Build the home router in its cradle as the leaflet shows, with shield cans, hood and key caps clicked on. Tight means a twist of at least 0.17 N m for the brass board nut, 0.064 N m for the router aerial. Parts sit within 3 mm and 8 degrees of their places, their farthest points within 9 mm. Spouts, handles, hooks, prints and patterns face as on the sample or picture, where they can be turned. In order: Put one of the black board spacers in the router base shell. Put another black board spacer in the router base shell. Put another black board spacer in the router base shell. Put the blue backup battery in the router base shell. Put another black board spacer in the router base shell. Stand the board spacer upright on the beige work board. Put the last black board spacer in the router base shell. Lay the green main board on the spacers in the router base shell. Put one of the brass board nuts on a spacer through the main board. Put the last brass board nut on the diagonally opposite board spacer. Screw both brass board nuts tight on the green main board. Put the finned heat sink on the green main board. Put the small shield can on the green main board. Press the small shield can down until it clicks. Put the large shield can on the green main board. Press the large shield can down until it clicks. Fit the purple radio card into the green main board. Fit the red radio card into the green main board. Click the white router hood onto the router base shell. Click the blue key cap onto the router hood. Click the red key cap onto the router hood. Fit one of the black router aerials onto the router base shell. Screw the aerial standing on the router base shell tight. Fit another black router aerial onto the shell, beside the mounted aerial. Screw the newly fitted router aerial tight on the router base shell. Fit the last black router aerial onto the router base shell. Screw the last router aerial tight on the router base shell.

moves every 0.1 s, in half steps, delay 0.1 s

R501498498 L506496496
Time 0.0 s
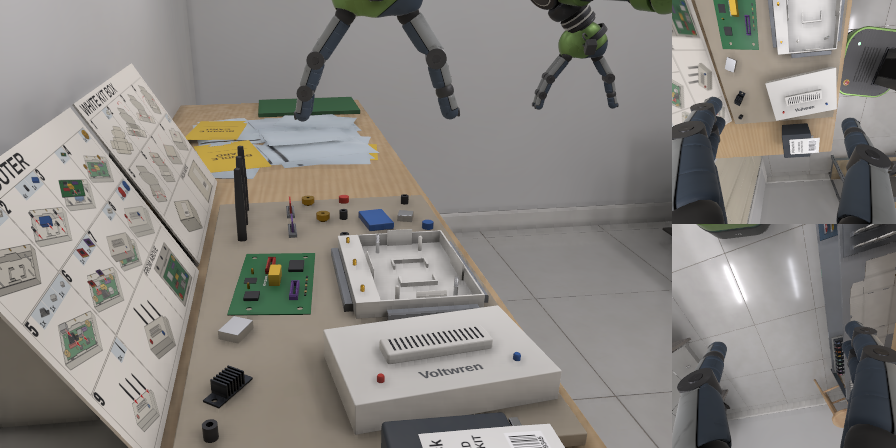C523 R617566566500600500400500506126t500425646i512574647m488574647e644502493 L508535408500600500600500494126t500575645i512426647m488426647e569449384

B502497501
B507490505
B514479510
B521468515
B528459518
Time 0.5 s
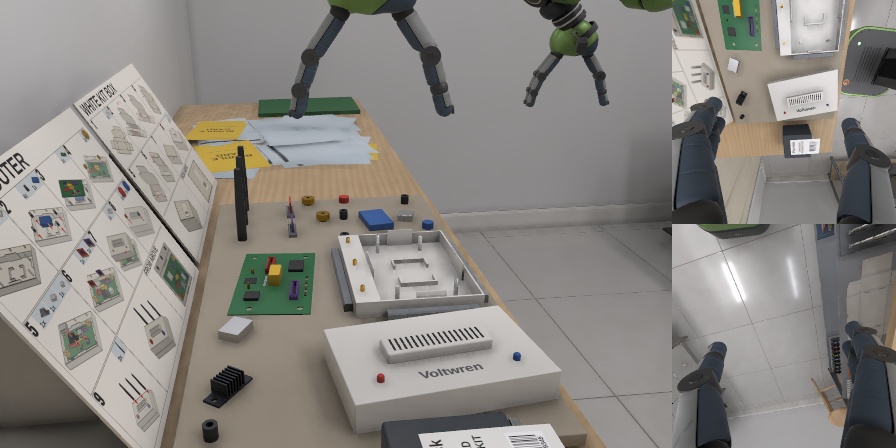C523 R609565571500600500400500504126t500425646i512574647m488574647e637502500 L505534410500600500600500496126t500575645i512426647m488426647e565448389

R498506508 B533452522
B536447524
B538444526
B538444526
B537446525
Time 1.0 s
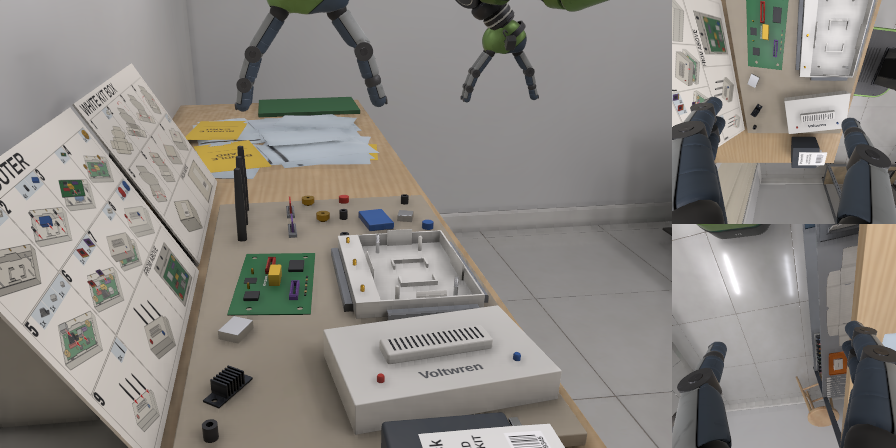C523 R578567594500600500400500495126t500425646i512574647m488574647e612502524 L487535426500600500600500505126t500575645i512426647m488426647e550448408

B534450523
B530456521
B525464517
B518473513
B511484508
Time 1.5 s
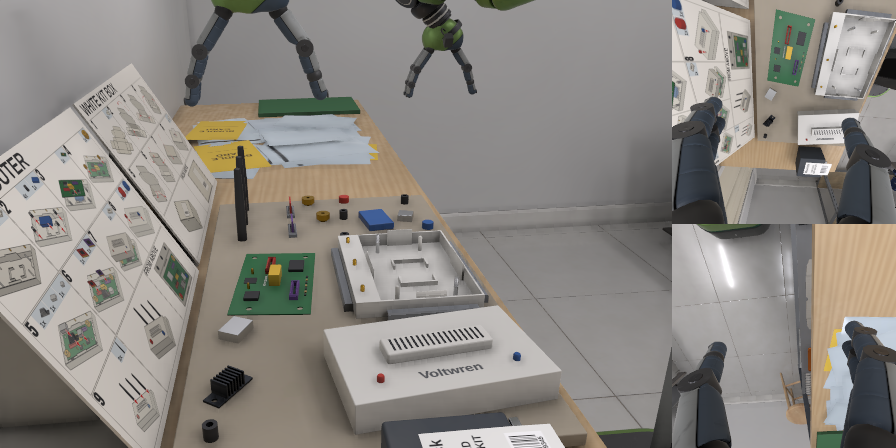C523 R553567608501600500401500489126t500425646i512574647m488574647e594502539 L473535434500600500599500511126t500575645i512426647m488426647e538449419

hold
hold
hold
hold
hold
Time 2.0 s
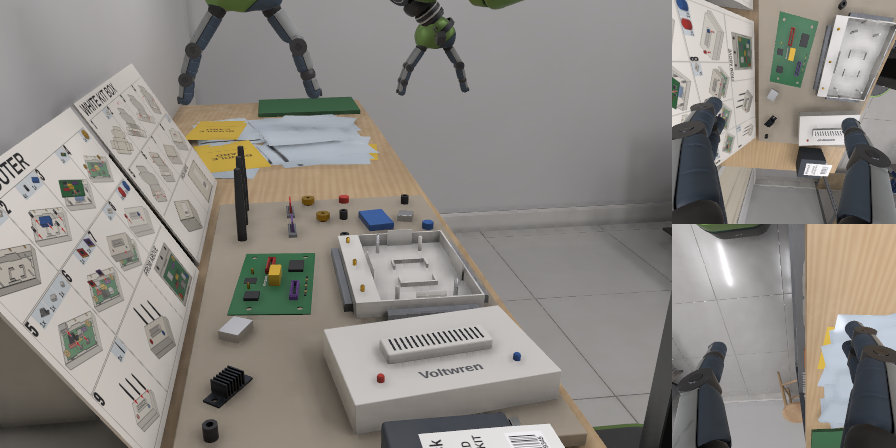C523 R551566608500600500401500488126t500425646i512574647m488574647e590502542 L473535433500600500599500512126t500575645i512426647m488426647e536449421

hold
hold
hold
hold
hold
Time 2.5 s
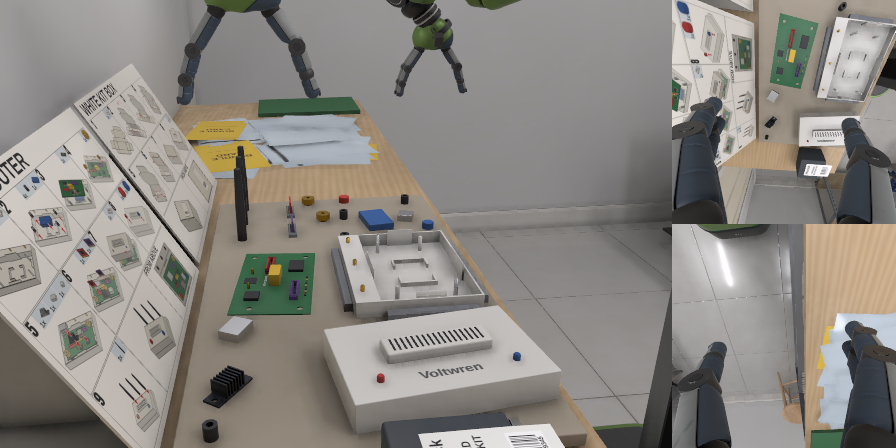C523 R550566609500600500401500488126t500425646i512574647m488574647e590502542 L472535435500600500599500512126t500575645i512426647m488426647e536449422

hold
hold
R496494485502492501500t500501500i500499500m500499500 L494502488504510506500t500498500i500502500m500502500
R492488465503482504500t500510500i500490500m500490500 L482508473507522514500t500490500i500510500m500510500
R485478438501466503500t500512500i500488500m500488500 L466510451512540526500t500488500i500512500m500512500
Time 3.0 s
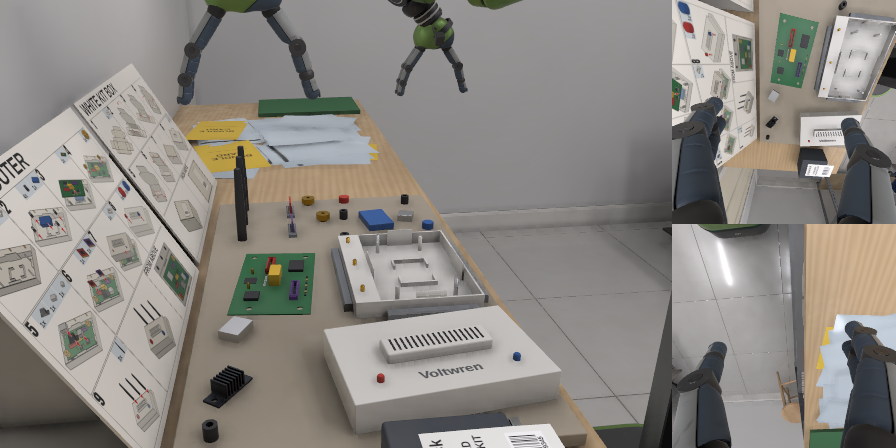C523 R550566607500600500401500484125t500428646i512570647m488570647e591503540 L471536433497600502600503507125t500572646i512430647m488430647e536449421

R480468417496454503500t500511499i500489499m500489499 L459510432514556531500t500489500i500511500m500511500
R475462399491444500500t500510499i500490499m500490499 L461502415512570535500t500489500i500511500m500511500
R472460391489440499500t500511500i500489500m500489500 L470494406508580535500t500489500i500511500m500511500
R469460388489436499500t500512500i500488500m500488500 L491486398503586530500t500489500i500511500m500511500
R468460387490436502500t500512500i500488500m500488500 L512478391495588524500t500489500i500511500m500511500
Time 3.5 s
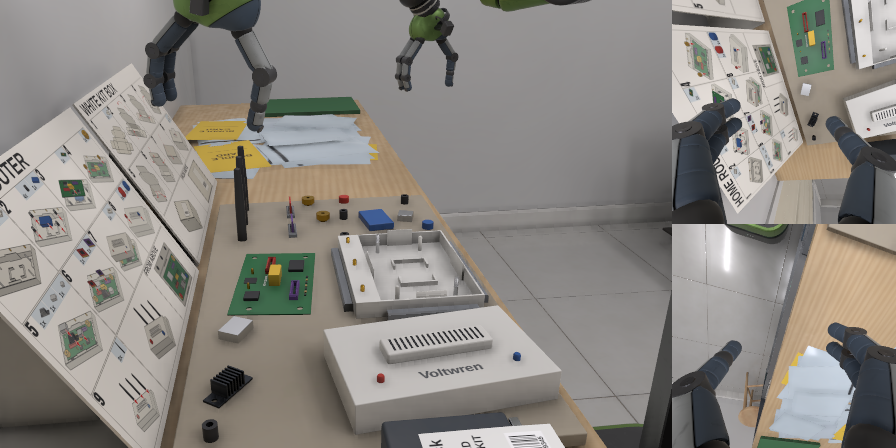C523 R544558587500600495415498447087t500447646i512552647m488552647e599506528 L463536416478596516587527459088t500553646i512448647m488448647e546467412

R468458387491436505500t500512500i500488500m500488500 L537470385488586516500t500489500i500511500m500511500
R469458388490436506500t500512500i500488500m500488500 L560466380481582511500t500489500i500511500m500511500
R470458386490434506500t500512500i500488500m500488500 L578464382479576503500t500489500i500512500m500512500
R468460385490434506500t500512500i500488500m500488500 L591466388476568495500t500489500i500512500m500512500
R468460385492436507500t500512500i500488500m500488500 L598468396474558490500t500488500i500512500m500512500
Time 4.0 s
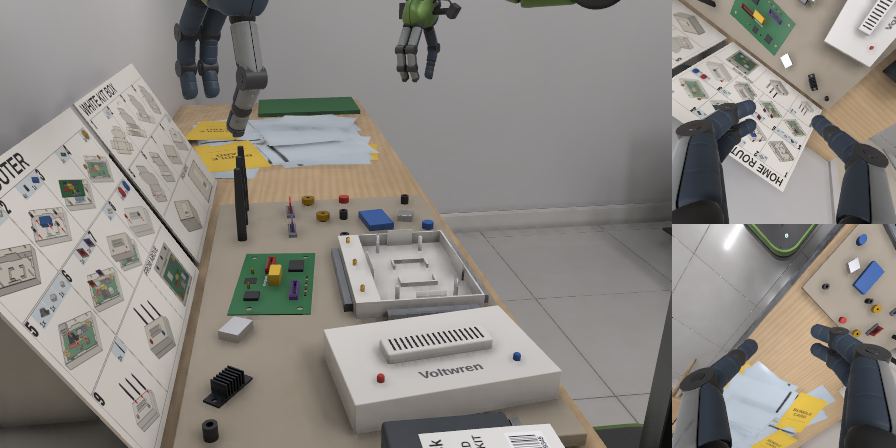C523 R538550565500599490446492416055t500463646i512536647m488536647e606507522 L473530393481596518551526418058t500538646i512463647m488463647e559482406

R468460387491438509500t500512500i500488500m500488500 L604474403474552485500t500488500i500512500m500512500
R469462392491438509500t500512500i500488500m500488500 L605484410473544483500t500487500i500513500m500513500
R470466399491442509500t500505499i500496499m500496499 L600494421476538482500t500495499i500504499m500504499
R477478418492452507500t500517494i500487496m500487496 L581512441481526484500t500482494i500514496m500514496
R484490437493466505500t500503499i500498499m500498499 L555524464487516489500t500496499i500503499m500503499
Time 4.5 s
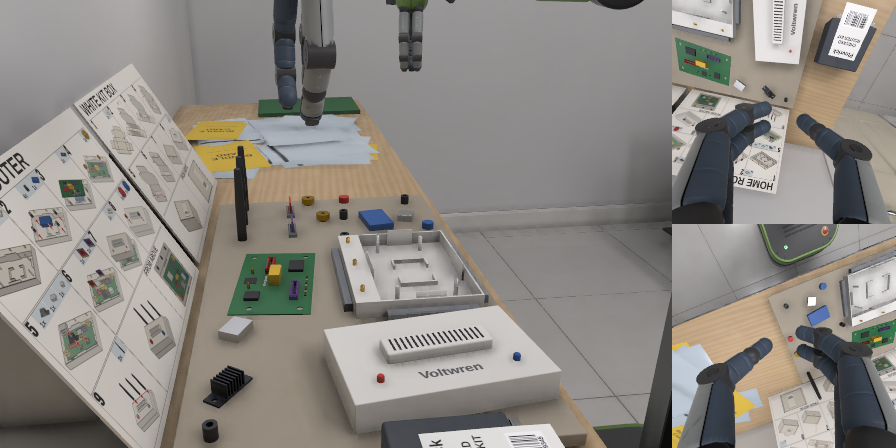C523 R530542539501599485494485401020t500481644i512519645m488519645e612507520 L496527372497600503518503402023t500520644i512480646m488480646e577494402

R492498465496480505500t500514495i500489497m500489497 L528524482494508495500t500485494i500512496m500512496
R496500485t500495503i500502502m500502502 Lt500504503i500498502m500498502
Rt500504499i500496499m500496499 Lt500494498i500505499m500505499
Rt500492503i500504502m500504502 Lt500508503i500496502m500496502
hold
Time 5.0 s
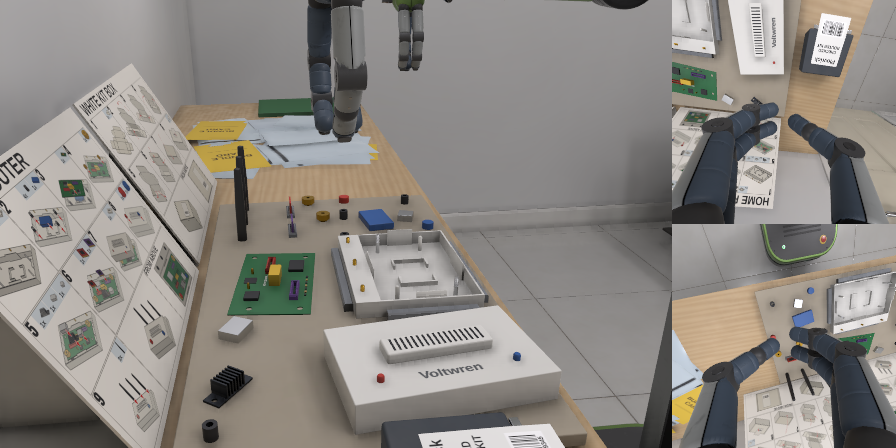C523 R529542534500599483503483402009t500487643i512514645m488514645e612507520 L500530370500600500515500401008t500512643i512486645m488486645e580496403

hold
Rt500498501i500502501m500502501 Li500498501m500498501
R504498500 L504498500
hold
hold
hold
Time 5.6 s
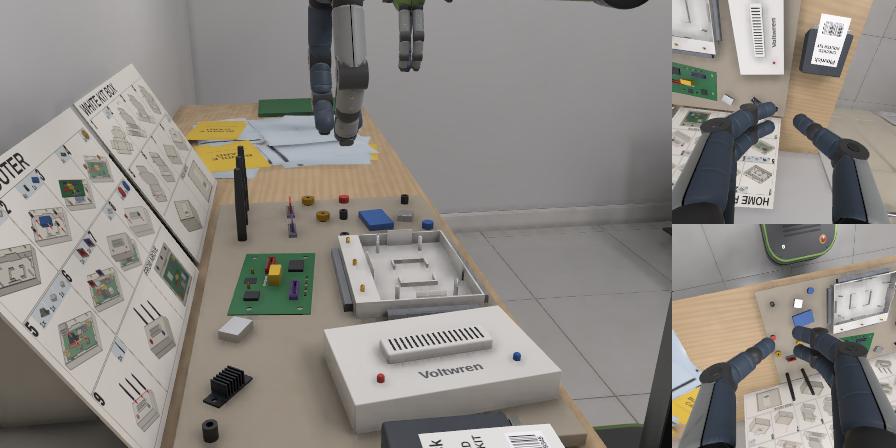C523 R529542535500599483502483402019t500481645i512517647m488517647e613507520 L500530370500600500515500401019t500519645i512483647m488483647e580496403

hold
R502504501 L502504501
R502514501e497514501 L502512501e497514501
R502526501e497528501 L502526501e497528501
R503540499e497544501 L502538501e496542500
R502548501e497550501 L502548501e497548501
R503560499e500552500 L503558499e500552500
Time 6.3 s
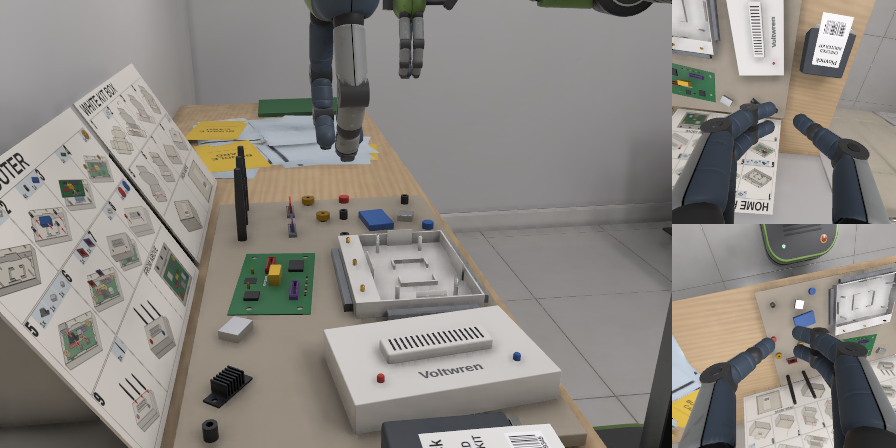C523 R529547535500599483502483402019t500481645i512517647m488517647e613513520 L500535370500600500515500401019t500519645i512483647m488483647e580502403

R502560501e500552500 L503560499e500552500
R503560499e500552500 L503560499e500552500
R502554501e498552499 L502554501e497552501
R502552501e498552499 L504552502e497552501
R502548501e497552501 L502548501e497550501
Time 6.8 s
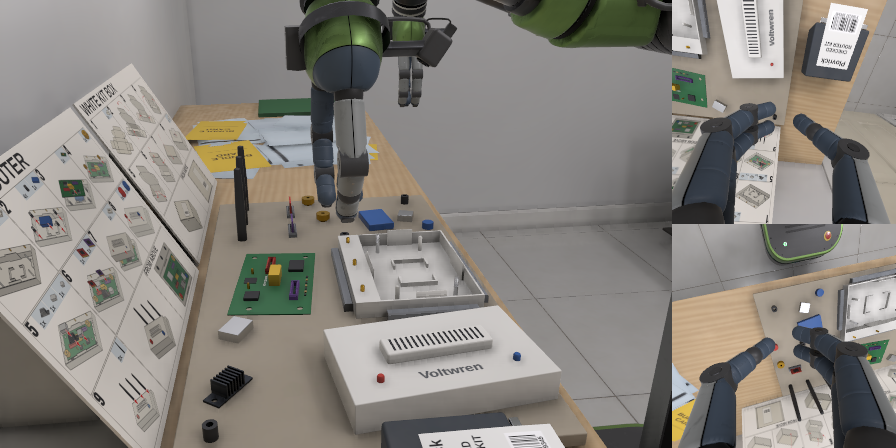C523 R529560535500598483502483402019t500481645i512517647m488517647e613524520 L500548370500600500515500401019t500519645i512483647m488483647e580514403

R502550501e497552501 L502550501e497550501
R503548499e497552501 L502548501e496550500
R503550499e497552501 L502550501e497550501
R503548499e497552501 L503548499e497550501
R502550501e497552501 L503550499e498550499
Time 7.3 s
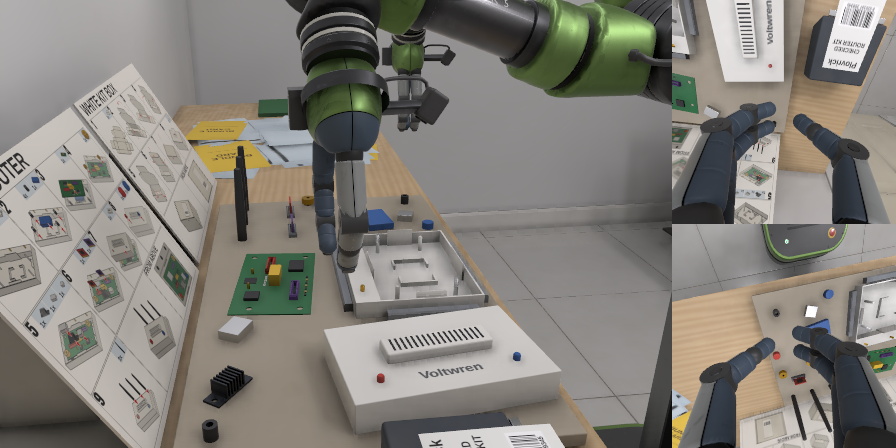C523 R529571534500599483502483402019t500481645i512517647m488517647e613535520 L500559370500600500515500401019t500519645i512483647m488483647e580525403

R502552501e497552501 L503550499e498550499
R502548501e496552500 L502548501e497550501
R502550501e497552501 L502550501e497550501
R502548501e497552501 L502548501e497550501
R502550501e497552501 L502550501e497550501
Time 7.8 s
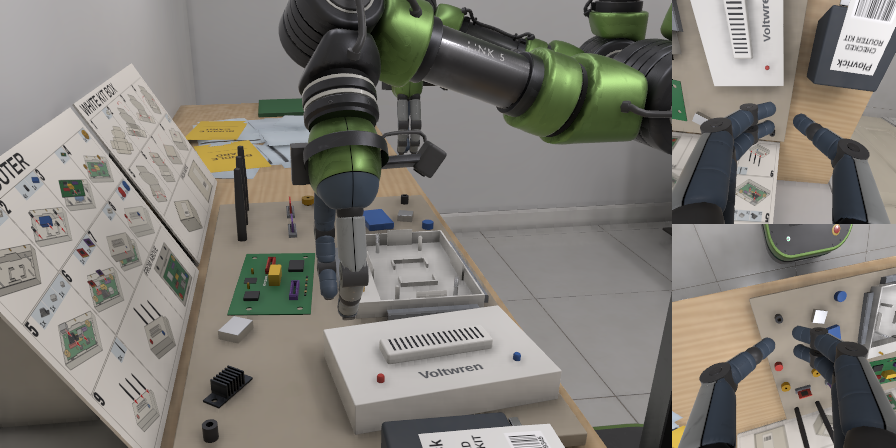C523 R529582535500599483502483402019t500481645i512517647m488517647e613546520 L500570370500600500515500401019t500519645i512483647m488483647e580536403

R502552501e497552501 L502550501e498550499
R500550500e497552501 L502550501e497550501
R501550498e497552501 L503548499e498550499
R501544498e496552500 L503544499e496550500
R503534499e496550500 L503534499e494548499
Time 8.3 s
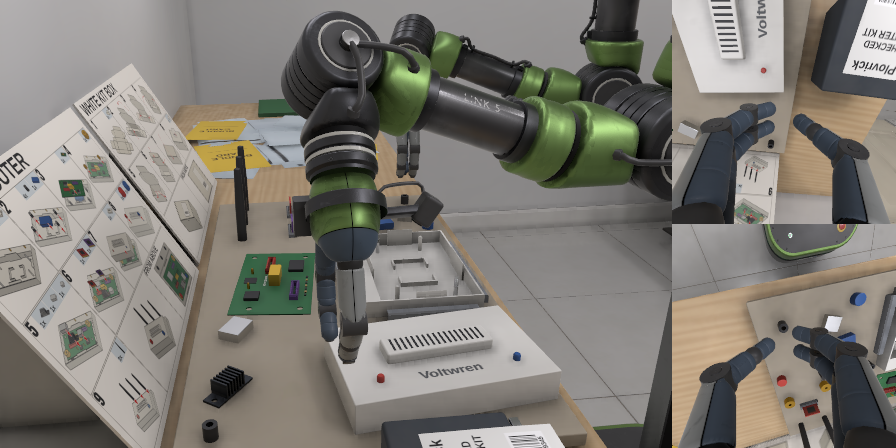C523 R529593535500598483502483402019t500481645i512517647m488517647e613557520 L500581370500600500515500401019t500519645i512483647m488483647e580547403

R502522501e496536500 L502522501e494532499
hold
hold
hold
R503518499
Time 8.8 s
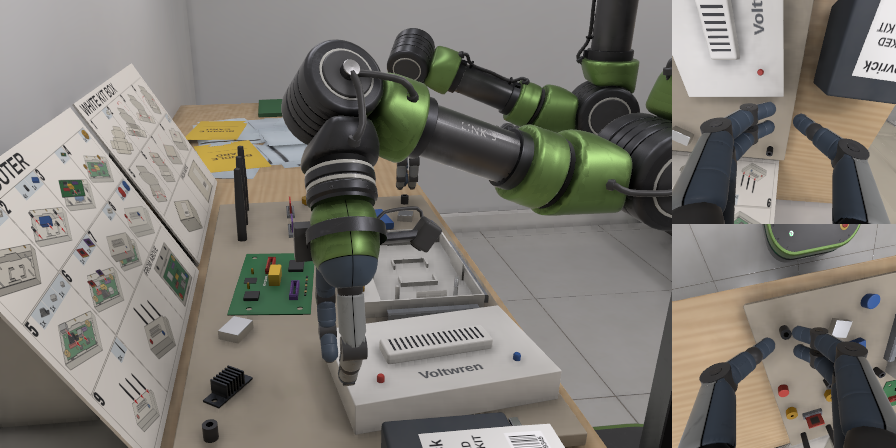C523 R529597535500599483502483402019t500481645i512517647m488517647e613562520 L500585370500600500515500401019t500519645i512483647m488483647e580551403

R502534496
R503542495
R500534496
R502522496
hold
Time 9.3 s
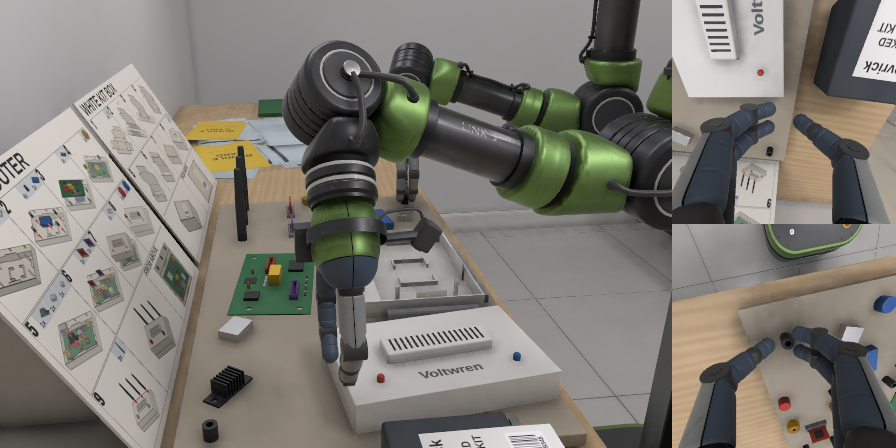C523 R529603534500599483502483402018t500482645i512517647m488517647e614562520 L500585370500600500515500401019t500519645i512483647m488483647e580551403

R503504499
R503504499498500499500
Rt500499501
hold
Rt500503501i500496500m500496500
Rt500504500i500495500m500495500
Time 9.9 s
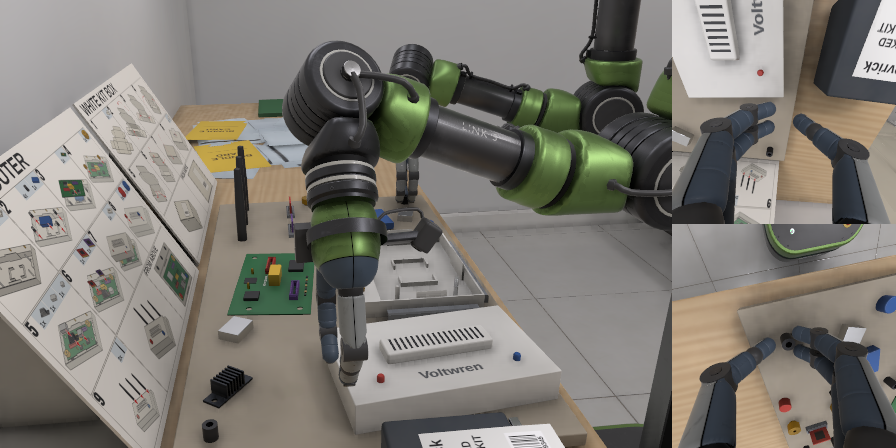C523 R529603534500599483502483402018t500482645i512517647m488517647e614562520 L500585370500600500515500401019t500519645i512483647m488483647e580551403

Rt500505500i500495500m500495500
Rt500505500i500495500m500495500
Rt500505500i500495500m500495500
Rt500505500i500495500m500495500
Rt500501500i500499500m500494500
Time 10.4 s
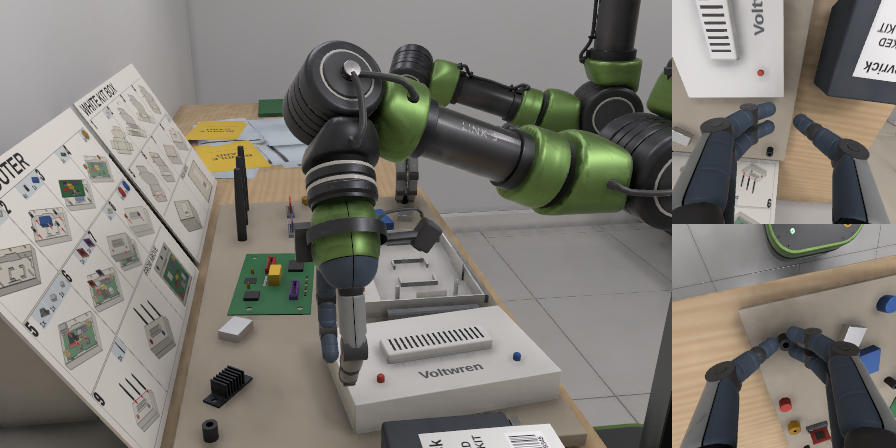C523 R529603534500599483502483401007t500486646i512511647m488510647e614562520 L500585370500600500515500401019t500519645i512483647m488483647e580551403

Rm500494500
Rt500505498i500496498m500498498
Rt500508497i500493497m500497497
R502502496t500510496i500493497m500496497 L498500499
R501488489500498500500m500495498 L480506499502502501500
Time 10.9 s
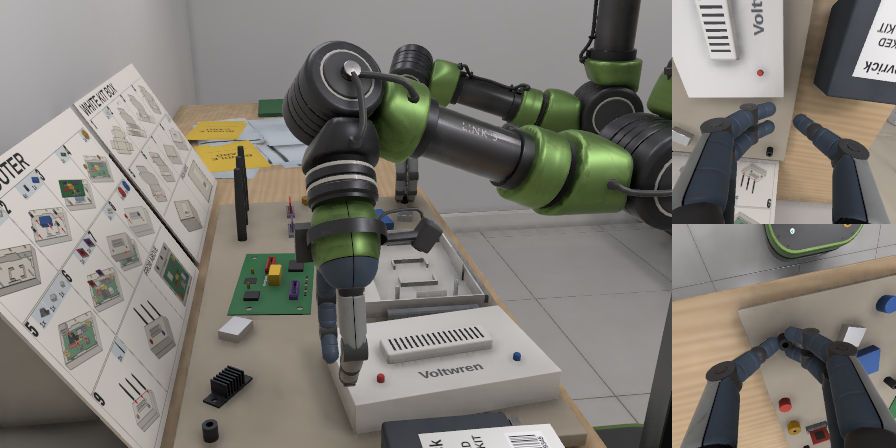C523 R529603534500599483502483402004t500487645i512509646m488508646e614562520 L500585370500600500515500401019t500519645i512483647m488483647e580551403

R499472475500496500500 L457512497504504500500
R494462442500490500500 L422522496507508499500
R490464409500484500500 L393530496509512500500
R484472380500478500500 L376538496511514501500
R482480367499476502500 L376540496512514503500
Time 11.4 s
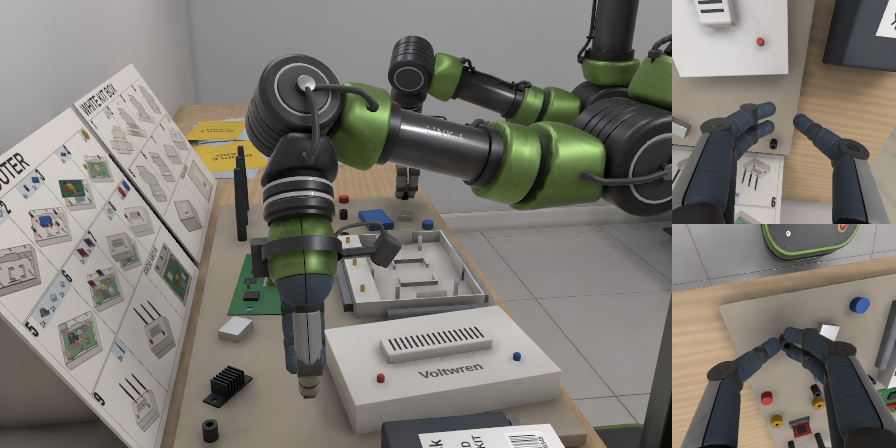C523 R528598523502599483509483402003t500489645i512508646m488509647e611562521 L486589369501600504510504401019t500519645i512483647m488483647e566542400

R484486362497476505500 L397538497510512503500
R486490362497476512500 L425532500507508503500
R486490362494474513500 L460520501
R486490362494474513500 L484508501501502503500
R483488359494474508500
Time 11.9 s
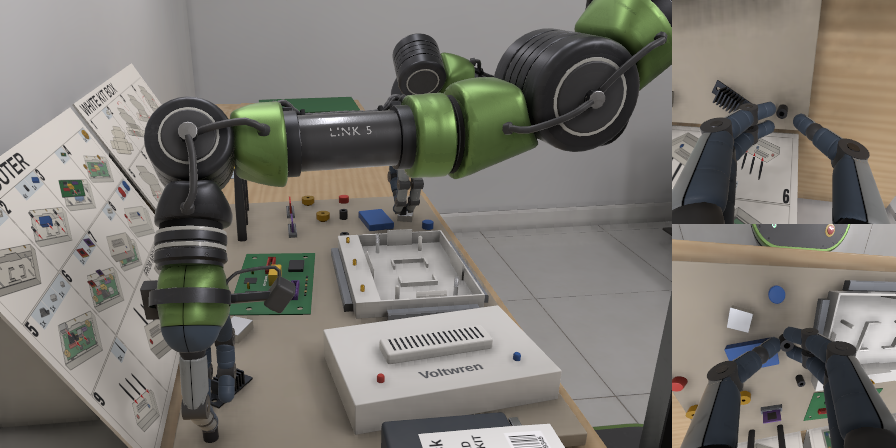C523 R525596496500599483525484405003t500489645i512508646m488509647e607562520 L468597369501599510503510401019t500519645i512483647m488483647e552528397

R483490359496476505500
R481490358497476501500
R481490360498476499500
R482488361499474497500
R483488363500474496500
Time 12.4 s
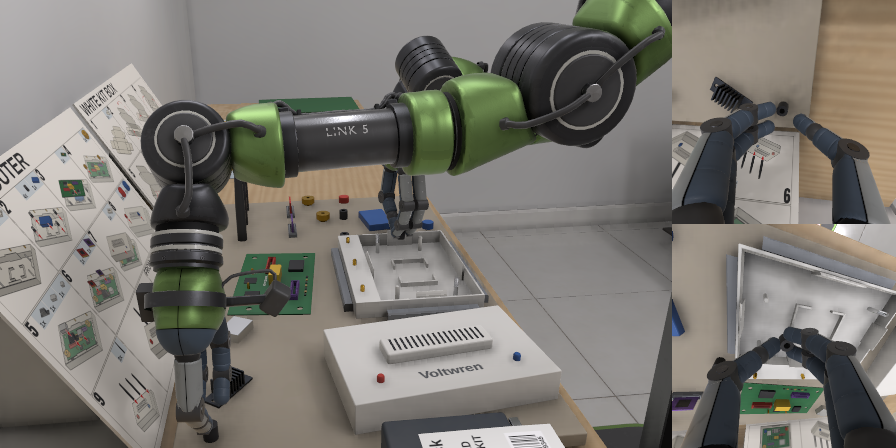C523 R521594466500598481543483411003t500489645i512508646m488509647e595560510 L467597369500599510502510401019t500519645i512483647m488483647e551528397

R485490373504476491500
R485496387506480487500
R489502413505484489500
R492506438503490495500
R497506470501494498500
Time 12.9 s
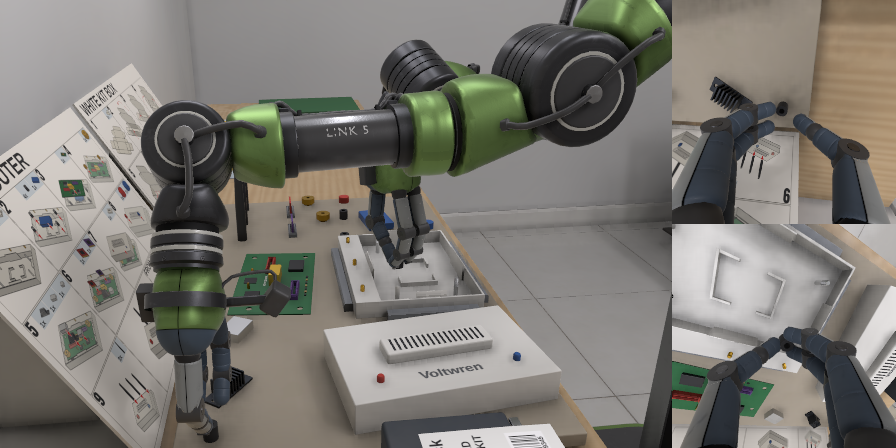C523 R517593438510598486557483420003t500489645i512508646m488509647e581553491 L467597368500599510502510401019t500519645i512483647m488483647e551528397

R501502489
hold
hold
hold
hold
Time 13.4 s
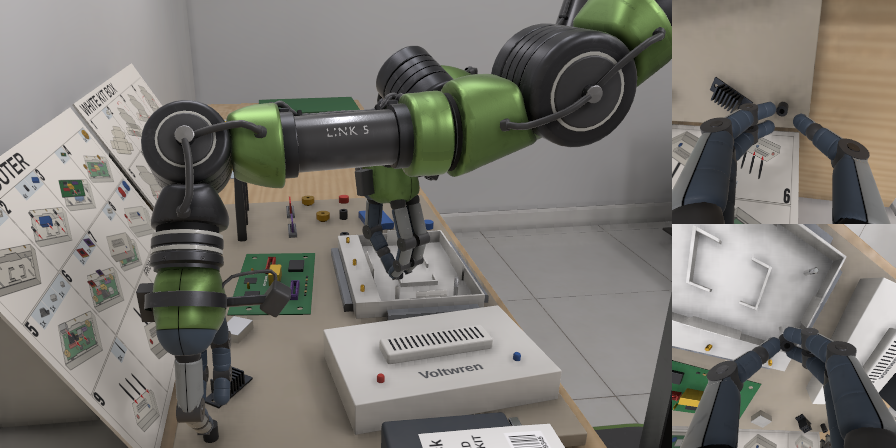C523 R517593435511598486558483421003t500489645i512508646m488509647e580552490 L467597368500599510502510401019t500519645i512483647m488483647e551528397

hold
R499498502
hold
hold
R501500503
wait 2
L504500502
R504502502499500502500 L503504504
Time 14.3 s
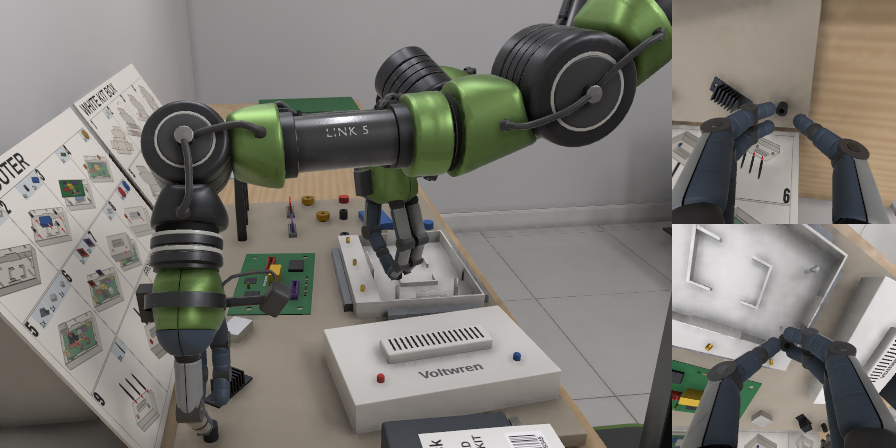C523 R517593435511598486558483421003t500489645i512508646m488509647e580552490 L467597368500599510502510401019t500519645i512483647m488483647e551528397

R506506501 L503510504
R506510501 L503512504
R504512502 L501510503
R501512503 L501510503
R501512503 L501508503501500503500
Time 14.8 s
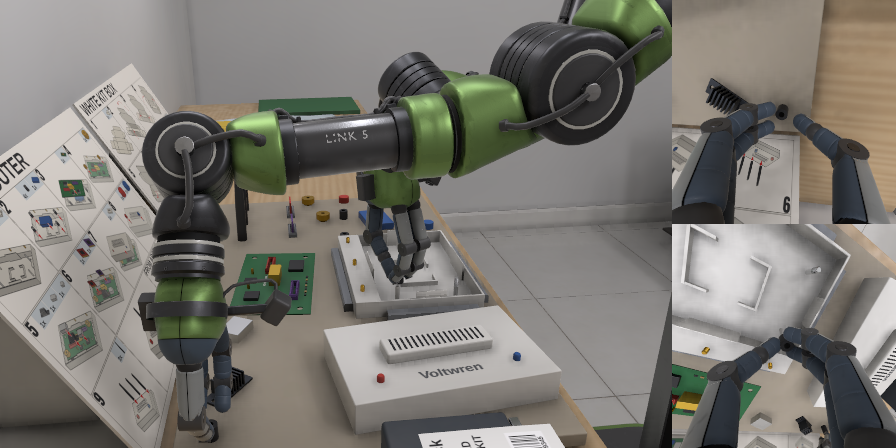C523 R517596435510598486558483421003t500489645i512508646m488509647e581553491 L467600369500599510502510401019t500519645i512483647m488483647e551527397

R501510503 L504510502
R502512501 L504510502
R502512501 L504508502
R502512501 L502508501
R501512503 L504508502
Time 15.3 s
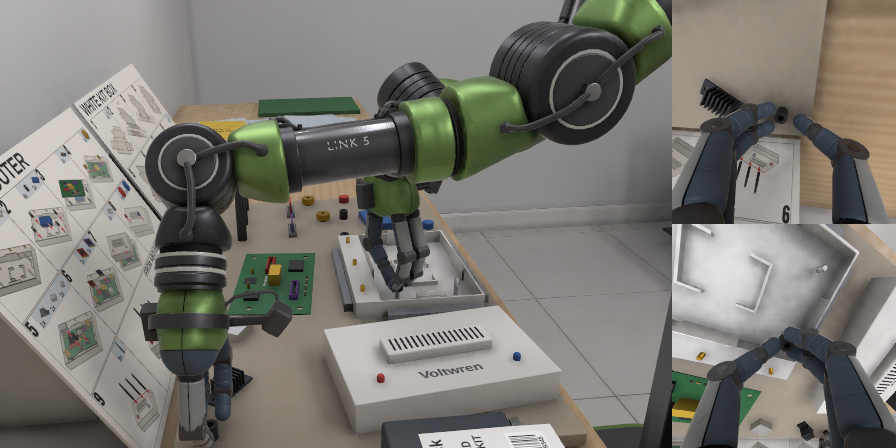C523 R517598435510598486558483421003t500489645i512508646m488509647e581553491 L467602369499599511502511401019t500519645i512483647m488483647e551527397

R501510503 L504506502
R503510504
R504510502 L503500504
R502512501
R502512501 Lt500500501
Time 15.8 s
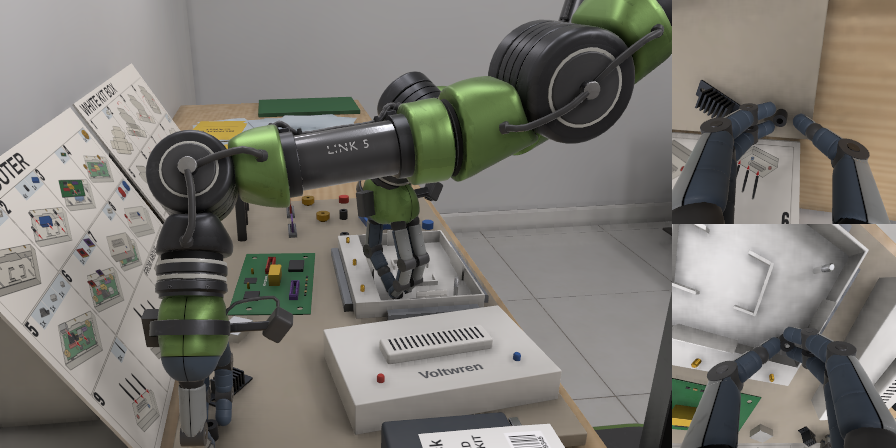C523 R517601435510598486558483421003t500489645i512508646m488509647e581553491 L467603369499599511502511401019t500519645i512483647m488483647e551527397

R501512503
R501508503
hold
hold
R502502501 L501502503
L501502503501502498500
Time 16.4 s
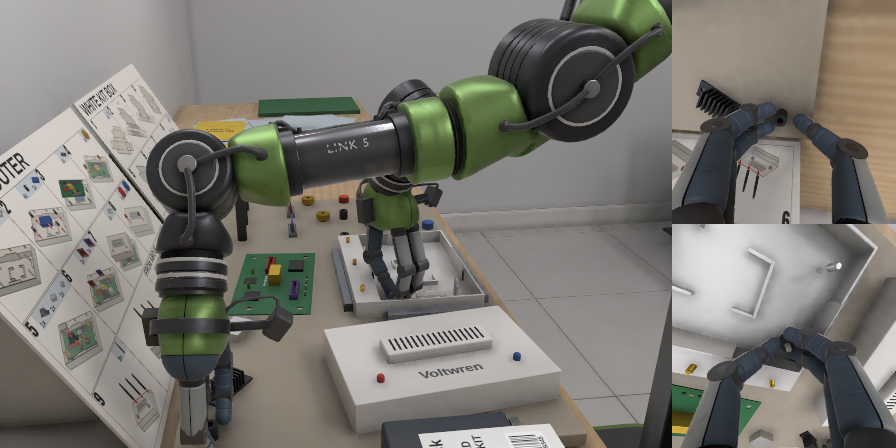C523 R517603435510598486558483421002t500489645i512508646m488509647e581553491 L467603369499599510502510401019t500519646i512483647m488483647e550527397

hold
L503502504
L503502504500500500500
hold
hold
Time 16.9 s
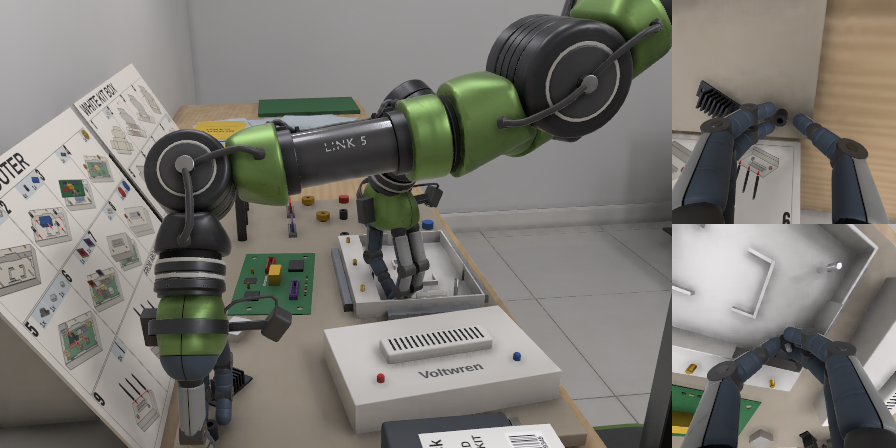C523 R517603435510599486558483421002t500489644i512508646m488509647e581553491 L467603369500599510502510401019t500519646i512483647m488483647e550526397

R502500501
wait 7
Rt500506498 Lt500498500i500501500m500501500
Rt500505498i500496499m500496498 Lt500494500i500505500m500505500
Rt500499500i500502500m500501499
Rt500494501i500508501m500507500 Lt500494500i500505500m500505500
Rt500493501i500509500m500508500 Lt500494500i500505500m500505500
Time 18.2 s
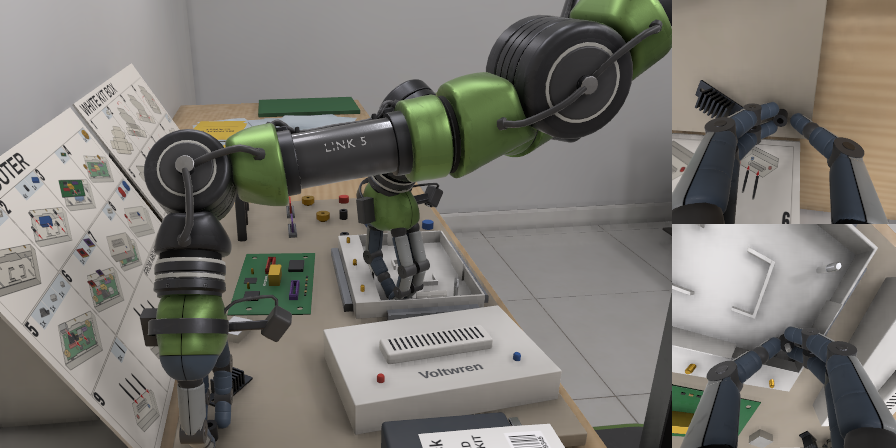C523 R517603435510598486558483421006t500488644i512511646m488511646e581553491 L467603369500599510502510401011t500515646i512487647m488487647e550526397

Rt500492501i500508500m500508500 Lt500494499i500505500m500505500
R501500503t500492501m500508501 Lt500493499i500505500m500505500
Rt500493501m500507501 Lt500498499i500501499m500501499
Rt500494502m500507502 L503502504t500495498i500503498m500503498
Rt500495502m500507502 Lt500492496i500505497m500505497
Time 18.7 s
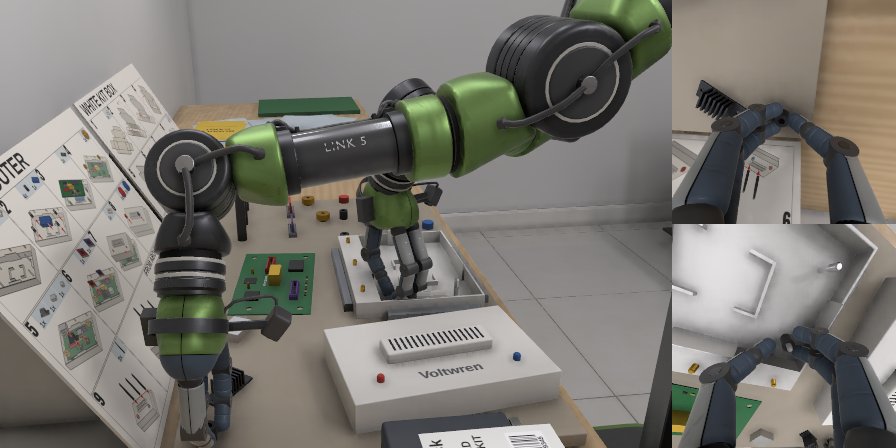C523 R517602435510598486558483421018t500482645i512518646m488516646e581553492 L467603369500599510502510401005t500512646i512490647m488490647e550526397

Rt500500501i500498500m500501501 Lt500491496i500506498m500506498
Rt500504499i500496499m500498500
Rt500506498i500494499m500495499
R502492501m500496499 L505488504i500506498
R501472503t500502500i500499500m500499500 L505470507500502500500
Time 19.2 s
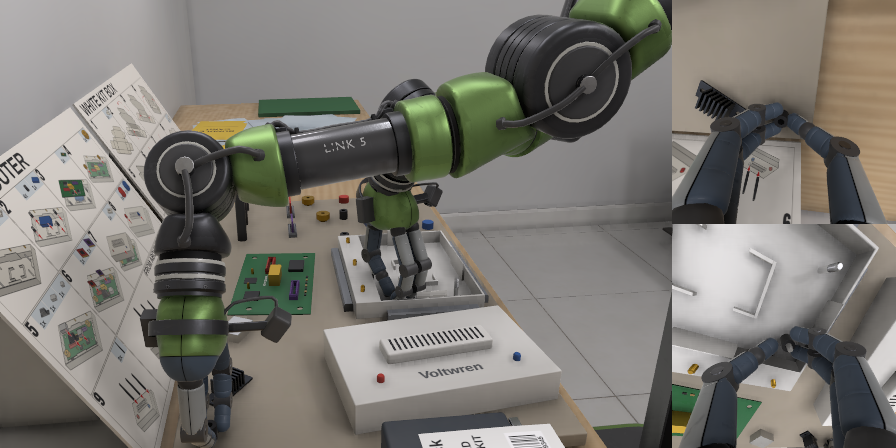C523 R517603435510598486558483421009t500487643i512513645m488513645e582553492 L467603369500599510502510401003t500511645i512490647m488490646e550526397

R494452522499490502500t500495502i500504501m500505501 L519450520500512500500
R485444550500474504500t500494502m500506501 L541438540497524501500
R476452584502456505500m500505501 L566444561497538501500
R467468606504444506500 L583460577497546501500
R462484617504438506500m500499500 L590478585497552501500
